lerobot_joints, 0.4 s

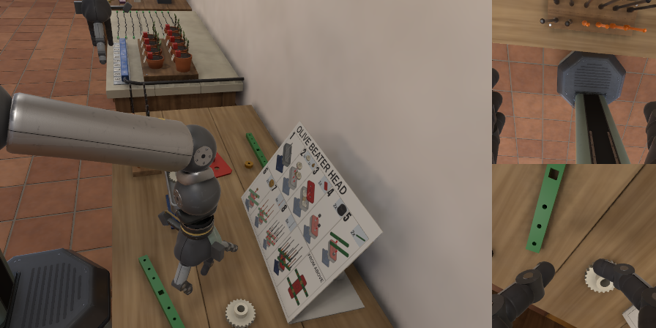R joints 105 61 -126 78 -68 12 67, 527 -516 118, -1 1 -100, 76 64 0, 35, tips 0 -27 145, 23 102 129, 0 25 147, -23 102 129. L joints 143 38 -116 133 -69 36 -88, 382 162 359, 0 0 -100, 0 -100 0, 126, tips 0 76 145, 23 -74 147, 0 -74 147, -23 -74 147. Torso joints 741. Base. Camera 441 -967 746, 28 76 -59, 95 -30 8
{"right_j1.pos": 104.5, "right_j2.pos": 61.3, "right_j3.pos": -126.4, "right_j4.pos": 78.0, "right_j5.pos": -68.3, "right_j6.pos": 12.3, "right_j7.pos": 66.6, "right_grip.pos": 28, "right_thumb_x.pos": 0.0, "right_thumb_y.pos": -27.2, "right_thumb_z.pos": 145.3, "right_index_x.pos": 23.0, "right_index_y.pos": 102.4, "right_index_z.pos": 129.3, "right_middle_x.pos": 0.0, "right_middle_y.pos": 25.4, "right_middle_z.pos": 146.7, "right_ring_x.pos": -23.0, "right_ring_y.pos": 102.4, "right_ring_z.pos": 129.3, "left_j1.pos": 143.3, "left_j2.pos": 38.1, "left_j3.pos": -116.3, "left_j4.pos": 132.5, "left_j5.pos": -68.6, "left_j6.pos": 35.8, "left_j7.pos": -88.4, "left_grip.pos": 100, "left_thumb_x.pos": 0.0, "left_thumb_y.pos": 75.7, "left_thumb_z.pos": 144.9, "left_index_x.pos": 23.0, "left_index_y.pos": -74.0, "left_index_z.pos": 146.6, "left_middle_x.pos": 0.0, "left_middle_y.pos": -74.0, "left_middle_z.pos": 146.6, "left_ring_x.pos": -23.0, "left_ring_y.pos": -74.0, "left_ring_z.pos": 146.6, "t1.pos": 741.1, "forward.pos": 0.0, "left.pos": 0.0, "turn_left.pos": 0.0}

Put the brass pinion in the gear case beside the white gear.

{"right_j1.pos": 96.7, "right_j2.pos": 60.8, "right_j3.pos": -126.1, "right_j4.pos": 59.6, "right_j5.pos": -65.0, "right_j6.pos": 18.1, "right_j7.pos": 51.5, "right_grip.pos": 28, "right_thumb_x.pos": 0.0, "right_thumb_y.pos": -27.6, "right_thumb_z.pos": 145.5, "right_index_x.pos": 23.0, "right_index_y.pos": 102.7, "right_index_z.pos": 129.0, "right_middle_x.pos": 0.0, "right_middle_y.pos": 25.8, "right_middle_z.pos": 146.8, "right_ring_x.pos": -23.0, "right_ring_y.pos": 102.7, "right_ring_z.pos": 129.0, "left_j1.pos": 143.3, "left_j2.pos": 38.1, "left_j3.pos": -116.4, "left_j4.pos": 132.5, "left_j5.pos": -68.7, "left_j6.pos": 35.9, "left_j7.pos": -88.5, "left_grip.pos": 100, "left_thumb_x.pos": 0.0, "left_thumb_y.pos": 75.7, "left_thumb_z.pos": 144.9, "left_index_x.pos": 23.0, "left_index_y.pos": -74.0, "left_index_z.pos": 146.6, "left_middle_x.pos": 0.0, "left_middle_y.pos": -74.0, "left_middle_z.pos": 146.6, "left_ring_x.pos": -23.0, "left_ring_y.pos": -74.0, "left_ring_z.pos": 146.6, "t1.pos": 740.5, "forward.pos": 0.0, "left.pos": 0.0, "turn_left.pos": 0.0}
